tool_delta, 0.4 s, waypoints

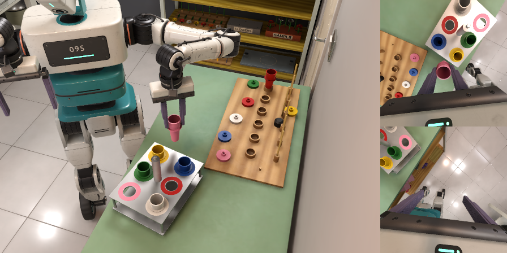R -489 739 805, 0 100 0, -98 0 -21, 128. L -59 843 843, 1 100 1, -97 1 -25, 43. Base. Camera 1055, -1 72 70, 100 1 0

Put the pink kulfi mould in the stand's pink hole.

R500500500500500500500 L585624494499501501497 B500500500
